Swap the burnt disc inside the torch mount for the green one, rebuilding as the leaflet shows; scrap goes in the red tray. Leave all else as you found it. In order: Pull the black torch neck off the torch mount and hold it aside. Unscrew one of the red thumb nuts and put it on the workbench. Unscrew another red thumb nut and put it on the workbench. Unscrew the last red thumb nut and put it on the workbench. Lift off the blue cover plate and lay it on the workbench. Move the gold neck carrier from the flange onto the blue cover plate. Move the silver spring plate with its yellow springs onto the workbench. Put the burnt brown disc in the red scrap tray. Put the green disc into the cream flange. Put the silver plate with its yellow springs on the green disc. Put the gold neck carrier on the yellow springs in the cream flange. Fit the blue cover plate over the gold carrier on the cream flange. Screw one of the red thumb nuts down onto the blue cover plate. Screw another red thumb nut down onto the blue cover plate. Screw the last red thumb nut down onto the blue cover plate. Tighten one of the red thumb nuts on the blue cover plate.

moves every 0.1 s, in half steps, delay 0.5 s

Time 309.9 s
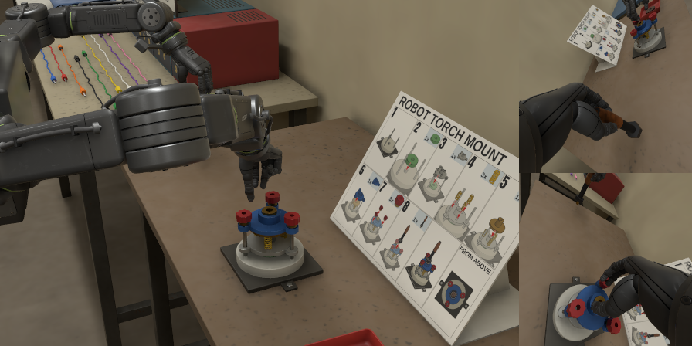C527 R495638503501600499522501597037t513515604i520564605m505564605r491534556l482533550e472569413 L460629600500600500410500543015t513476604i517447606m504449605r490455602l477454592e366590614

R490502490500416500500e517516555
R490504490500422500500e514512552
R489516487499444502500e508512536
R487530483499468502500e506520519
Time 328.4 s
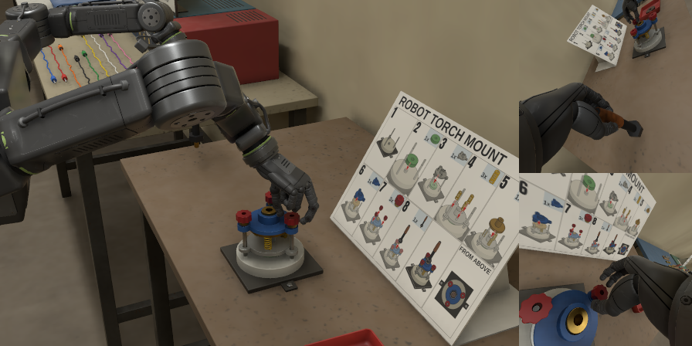C527 R512646494500600500593500463035t514516605i521565606m503563605r492535548l482534544e474565438 L460630600500600500410500543015t514476605i519448606m504450605r490455602l477454592e366590614

R498500496500416500500l500500501e500512426
R498500496500398500500l500500501e501534401
R498500496502386501500l500500501
R498502496502380501500l500500501e491538407
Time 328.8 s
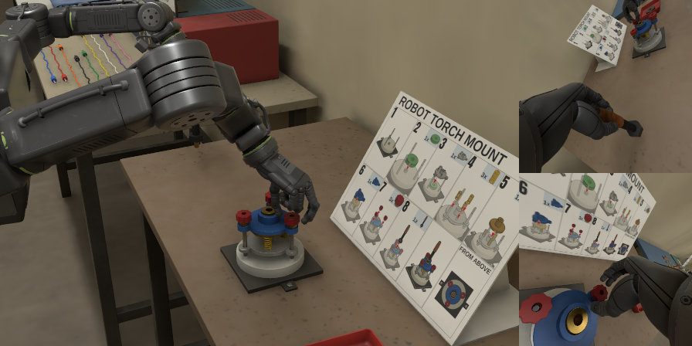C527 R512646494500600500593500464037t513514605i520564606m505564605r492534554l482533547e474565438 L460630600500600500410500543015t514476605i519448606m504450605r490455602l477454592e366590614

R498500496502382501500l500500501e490534426
R498500496503388500500
R500500497503394500500l501500501e498538466
R503500500503398500500e503566472
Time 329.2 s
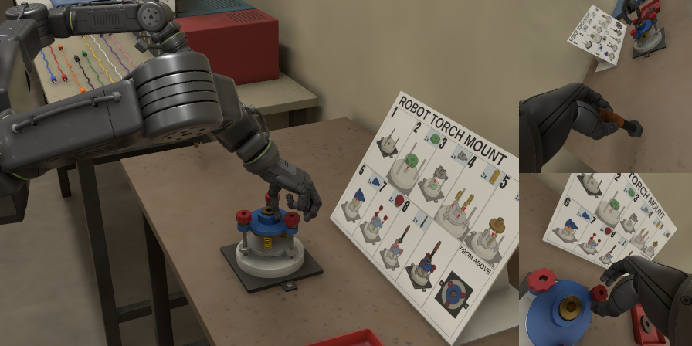C527 R512646494500600499600500507037t513514605i520564606m505564605r492534555l482533548e474567426 L460629600500600500410500543015t514476605i519448606m504450605r490455602l477454592e366590614

R503500500503402500500
R501500498504406501500
R497500498504422501500
R496500499504452501500
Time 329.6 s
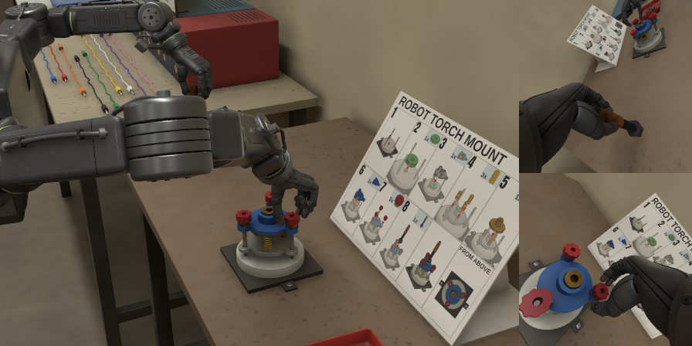C527 R512647494499600498571502571037t513514605i520564606m505564605r492534555l482533549e473573412 L460629599500600500410500543015t514476605i519448606m504450605r490455602l477454592e366590614

hold
hold
hold
hold
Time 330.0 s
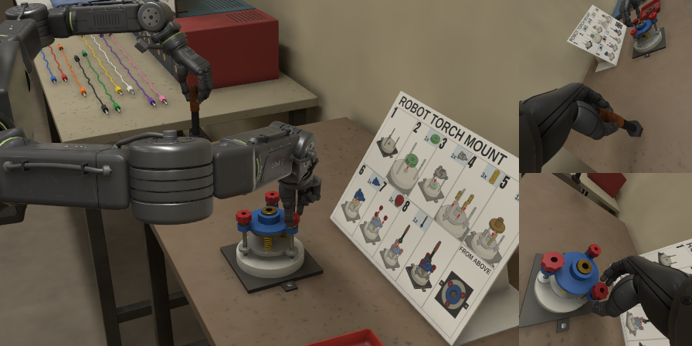C527 R512647494500600498517502598037t513514605i520564606m505564605r492534555l482533550e474584409 L460629600500600500410500543015t514476605i519448606m504450605r490455602l477454592e366590614

R500502497t500505500i500495500m500495500
R500504497i500494500
Rt500505500i500494500m500495500 Lt501485495i498514495
Rt500505500i500494500m500495500
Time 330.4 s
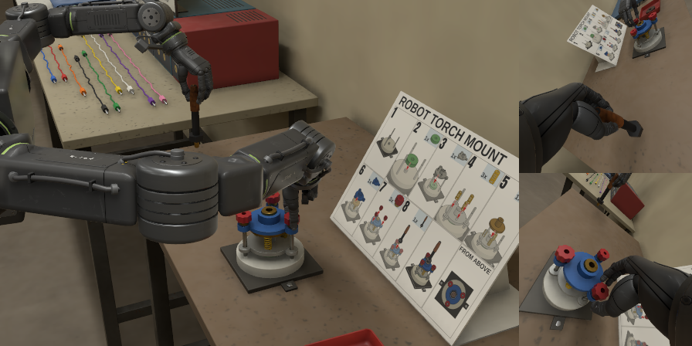C527 R512647494500600500496500600037t513514605i520564606m505564605r492534555l482533550e474589411 L460629600500600500410500543015t514476605i519448606m504450605r490455602l477454592e366590614

Rt500505500i500494500m500495500
Rt500505500i500499500m500495500
Rt500502499i500497499m500499499
R498500496t501514496i499491497m500494497r500500499l500500499
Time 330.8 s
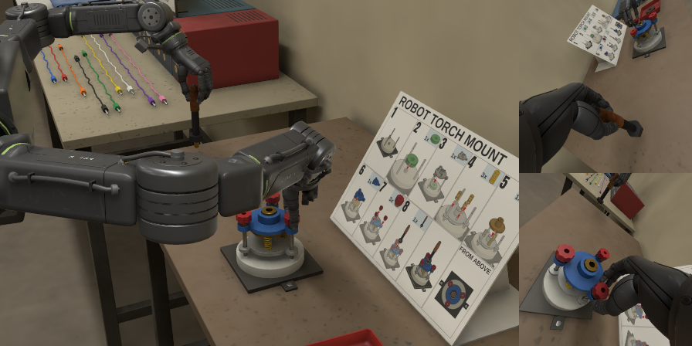C527 R512647494500600500497500600032t513516605i520561606m505561605r492534555l482533550e474589411 L460629600500600500410500543015t514476605i519448606m504450605r490455602l477454592e366590614

Rt502523492i498486496m499490496r500500497l500500498
Rt502524492i498486496m499489496
Rl501500498
Rr500500498l501500498
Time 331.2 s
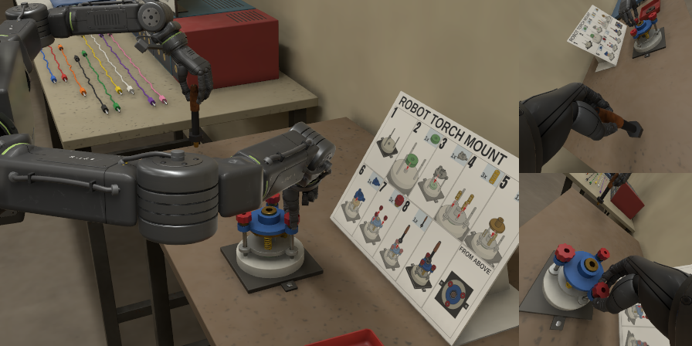C527 R512648494500600500497500600023t513520605i520557606m505556606r492534555l482533550e475589411 L460629600500600500410500543015t513476604i519448606m504450606r490455602l477454592e366590614

Ri498486495r500500498
Rr500500498l500500498
hold
Rr500500498l500500498
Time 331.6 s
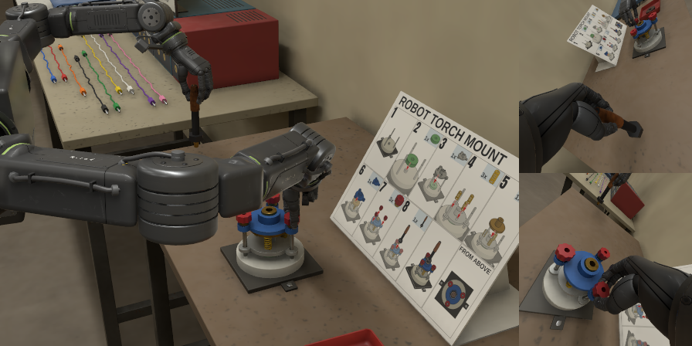C527 R512648494500600500497500600020t512523604i520556606m504554605r492534553l482533548e474590411 L460630600500600500410500543015t513476604i519448606m504450606r490455602l477454592e366590614

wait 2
R498498493500530500500t503523492r500501498l500501499
R495498489498556499500e490458480
R494498488500566500500t504524491i497485495e489446482
R492498487500556500500t506526490i496483494m500488495r500501499l500501499
R494498488500550500500t509527489i496481493m500485493
R494500491500546500500t511528488i496479492m500483492
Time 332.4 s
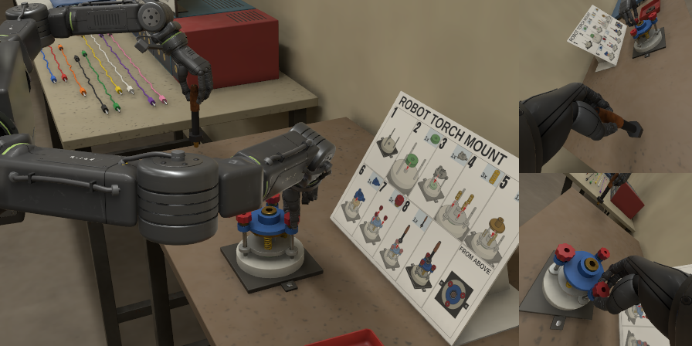C527 R512648494500600500497500600019t512522604i521555605m504554605r492534549l482533544e474590411 L460630600500600500410500543015t513476604i519448606m504450606r490455602l477454592e366590614

R493500492500546500500t511527488r499501500
R493498492500546500500
R493498492500546500500e501480513
R492498494500548500500e502486514 Lt503485496m500502499
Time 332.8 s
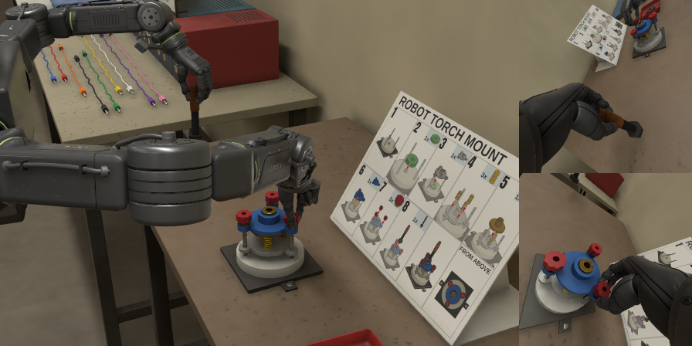C527 R512648494500600500530500596018t508525603i521556606m504556605r492535548l482534543e473582408 L460630600500600500409500543015t513476604i519448606m504450606r490455602l477454592e366590614

R492500494500548500500t512527488i496478492m500482492
R494498495500548500500
R494498495500546500500
R494498495500546500500
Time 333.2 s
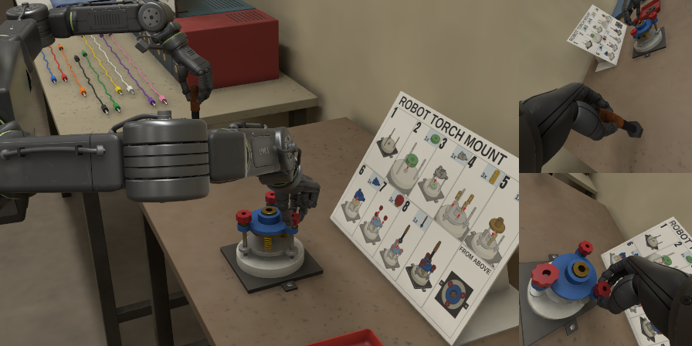C527 R512648494500600500555500584018t508526603i521557606m504556605r491536547l482535543e472576409 L460630600500600500410500543015t513476604i519448606m504450606r490455602l477454592e366590614

R494498495500548500500t512527488i494478491m500480491
R494498495500546500500e509498532
R495498494498532499500
R496498492i499479493
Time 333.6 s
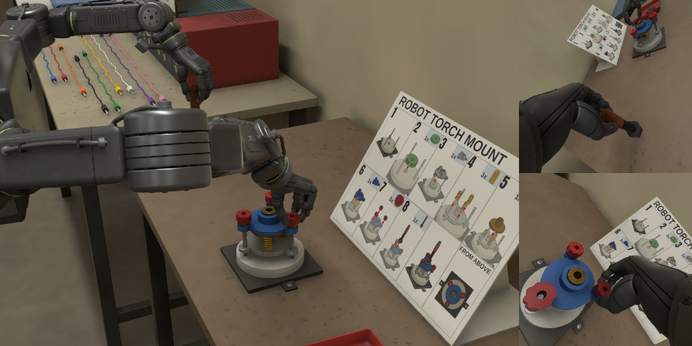C527 R511648494500600500576500565018t510526604i522556606m504558606r491536547l482535543e473575411 L460630600500600500410500543015t514476605i519448606m503450605r490455602l477454592e366590614

hold
R496500492500504500500t509527488i499478492
Ri497477491
hold
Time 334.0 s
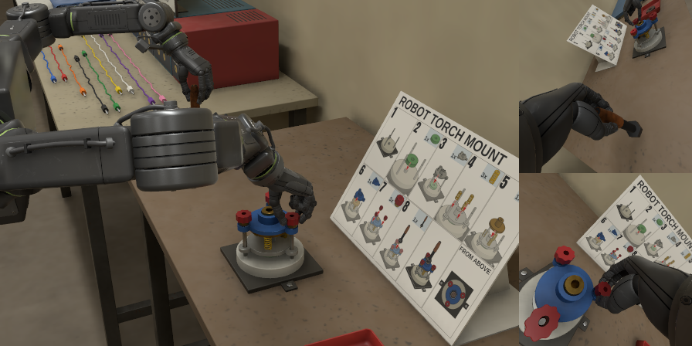C527 R511648494500600501589500545019t511526604i519557606m503557606r491536547l482535543e474575414 L460630600500600500410500543015t514476605i519448606m503450605r490455602l477454592e366590614

Rt506520492i499482494m501485494
R502498494t503507498i501494499m501495498
R508496496t501500500i500501500m500501500
R508494499t501499500i499502500
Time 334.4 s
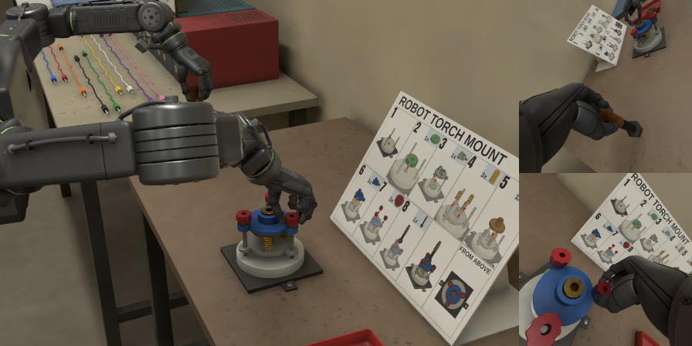C527 R511648494501600500593499537019t514526604i520557606m503557606r491536547l482535543e474575416 L460630600500600500410500543015t514476605i519448606m503450605r490455602l477454592e366590614

R506492499t501499500i499503500m499502500
R503490500t500500499i499503500m500503500
R501488498t500496500i500505500m500506500r500499501l500500501
Rt500494500i500505500m502506500r500499504
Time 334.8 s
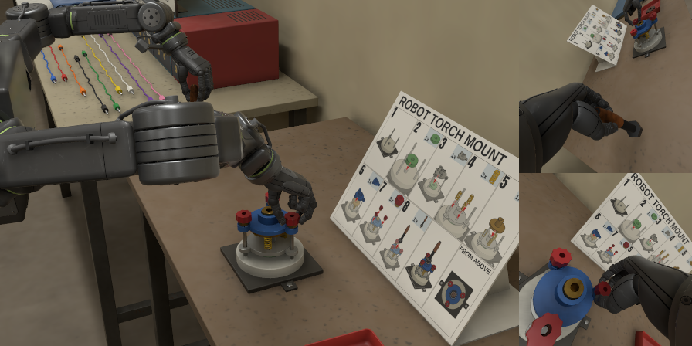C527 R511648494501600500593499536019t513525604i520557606m503557606r491536547l482535543e474575416 L460630600500600500410500543015t514476605i519448606m503450605r490455602l477454592e366590614

Rt500494500m502503500r500499503l500499503
Rt500497500i501501500r500499506l501498505
Ri501499499
Rm501500499l500500503
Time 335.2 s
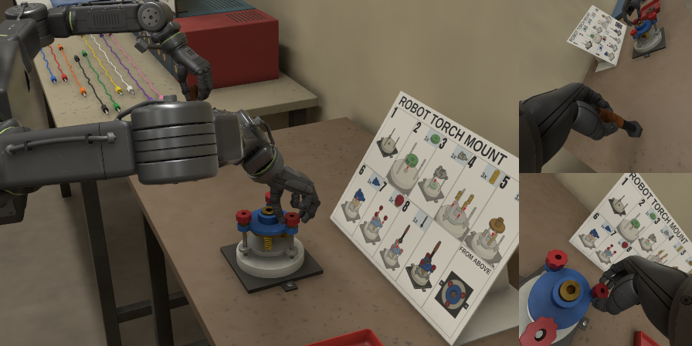C527 R512647494500600500593500536027t513520605i519560606m502559606r491536547l482535543e474575416 L460629599500600500410500543015t514476605i519448606m503450605r490455602l477454592e366590614

R497496498t500499500i500502499m501502499r500500502l500500501 L499496494
R497482498t500493500i500508500m501508500l500500502 L504494481
R498466493t500489500i500511500m500511500 L513488462500502500500
R499452477500496500500 L526482435500504500500
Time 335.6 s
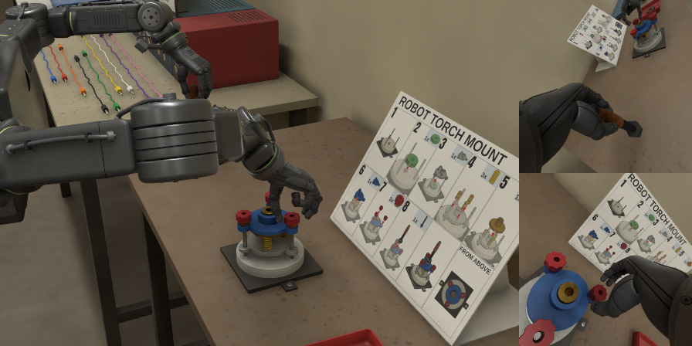C527 R512646494501600500593499535038t513514604i519565606m504564606r491534551l482534546e474574416 L460630600500600500410500543015t514476605i519448606m503450605r490455602l477454592e366590614

R501446458500492500500 L535476412
R503452428500486500500e466480428 L543474395501506498500
R504460404500480500500e456492408 L546472387
R503466388500478503500e445500395 L546472383500506497500
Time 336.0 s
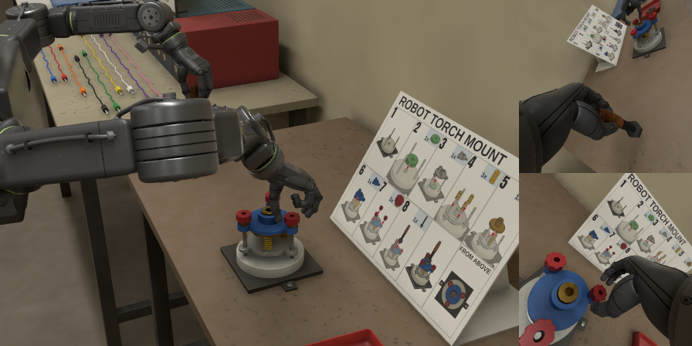C527 R512645494501600500594500535042t513512605i520567605m505567605r491534555l482533549e474574416 L460629599500600500410500543015t514476605i519448606m503450605r490455602l477454592e366590614

R502466382500476503500e438510395 L546470383498506499500
R503468381499476502500e433518399 L547470386498506499500
R503468381500476500500e430526406 L547472386498506499500
R503468381500476500500e432528420 L547472386500506497500
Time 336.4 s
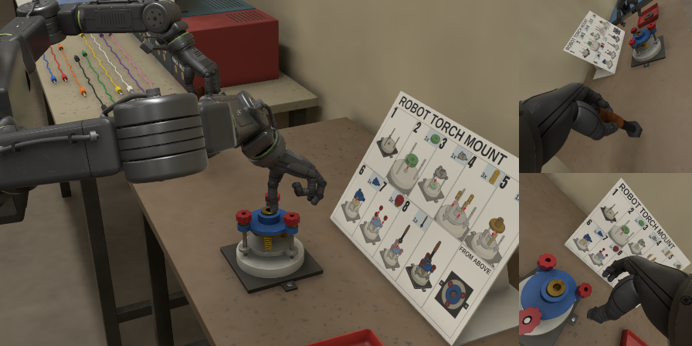C527 R512636488501600500592499539059t513503605i520575605m505575605r491534556l482533550e470570408 L466626586500600500411500545015t514476605i519448606m503450605r490455602l477454592e374588615

R505468382500476500500 L545472384500506497500
R504470386499478502500 L547470386500506497500e598464451
R501472397499478502500 L547472386501506498500t501485495i498513495e596462444
R500478418499482502500 L546472387500506500500e595464435
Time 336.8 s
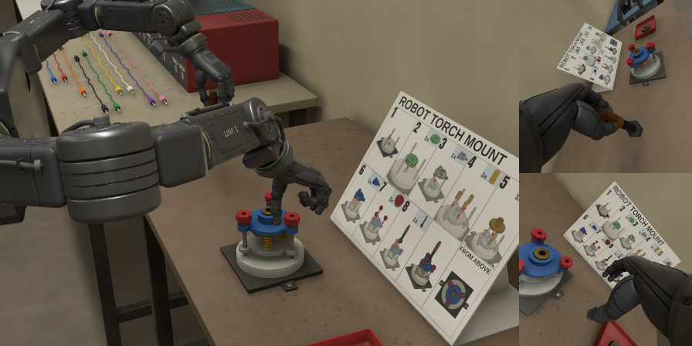C527 R513630468500600500585500552060t513503604i520575605m505575605r491534556l482533550e460571389 L475622565500600500412500548015t514476605i519448606m503450605r490455602l477454592e390583613

R501482441500488500500 L546472387498506499500e592472429
R501490468 L546472387500506497500e586474424
R499494487497498500500 L546472390500506497500e579476419
L543472395500506497500e572480416
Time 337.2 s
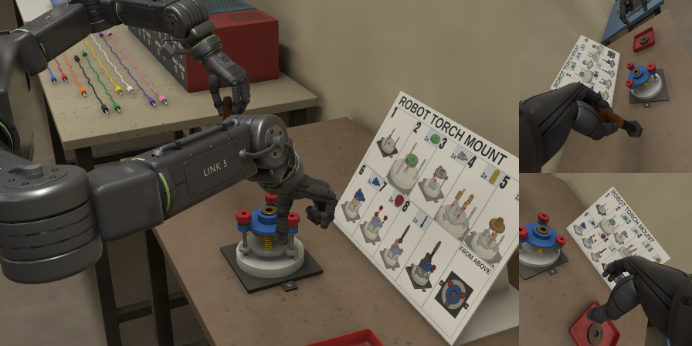C527 R514625447500600501577499564060t513503604i520575605m505575605r491534556l482533550e447577375 L484617544501600500414501551015t514476605i519448606m503450605r490455602l477454592e407578606

L539478402e562486419
R496498502500500500500 L531494421500504497500e549496434
L523510442e536504452
L513526469e522514474
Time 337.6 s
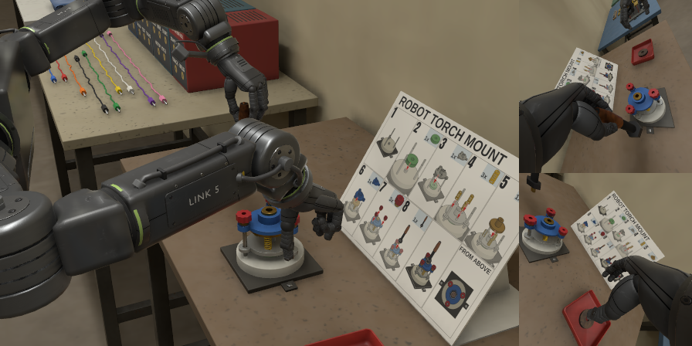C527 R515622435500600501571499570060t513503604i520575605m505575605r491534556l482533550e441581371 L492612524501600501416500554015t513476604i517448606m503450605r490455602l477454592e424572594

L505534489e512518491
L500524500498500499500e506516499
Le502506501
L496502502
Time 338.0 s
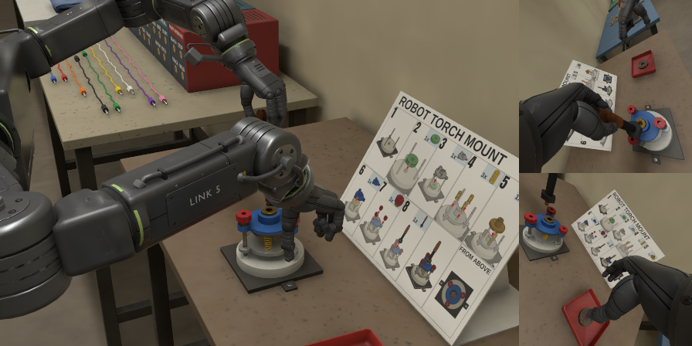C527 R515622435500600500571500571060t513503604i520575605m505575605r491534556l482533550e441581371 L500609506501600501418500557015t513476604i517448606m503450605r490455602l477454592e435568580

hold
hold
Lt500485496i500513496
hold
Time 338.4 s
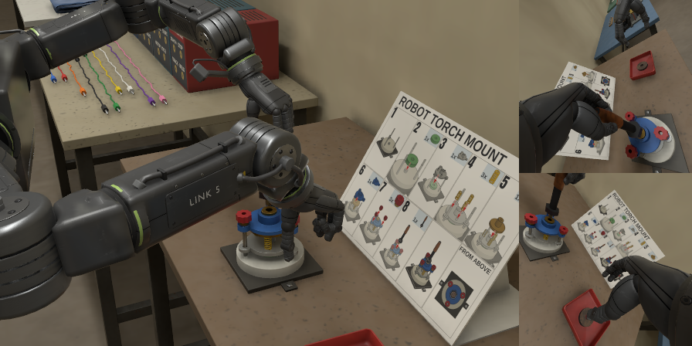C527 R515622435500600500571500571060t513503604i520575605m505575605r491534556l482533550e441581371 L502614501502600501418501558015t513476604i517448606m503450605r490455602l477454592e438571576

L496496505
R496498505
L496496505
R496498505
